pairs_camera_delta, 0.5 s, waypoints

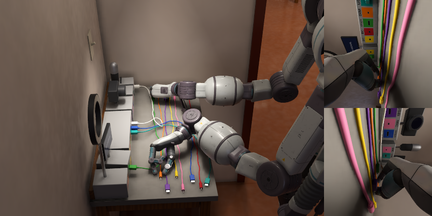R -18 -84 2003, -11 -6 99, -99 -7 -11, 4, tips 17 41 153, 24 77 155, 9 54 93. L -8 251 1519, -11 91 -39, 99 13 4, 5, tips 15 -40 153, 24 -76 155, 9 -54 93. Base. Camera 1084, -4 -82 -57

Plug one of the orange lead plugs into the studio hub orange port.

R: position x=-1 y=+1 z=+3 rotation rx=-0.4 ry=+0.0 rz=+0.1 grip=-4 thumb thumb_x=+4 thumb_y=+9 thumb_z=+1 index index_x=+1 index_y=-10 index_z=+0 middle middle_x=+0 middle_y=+0 middle_z=+0 | L: position x=-2 y=+5 z=-1 rotation rx=+0.1 ry=-0.5 rz=+0.2 grip=-5 thumb thumb_x=+6 thumb_y=-2 thumb_z=+0 index index_x=+1 index_y=+12 index_z=+0 middle middle_x=+0 middle_y=+0 middle_z=-1 | base forward=+0 left=+0 turn_left=+0.0
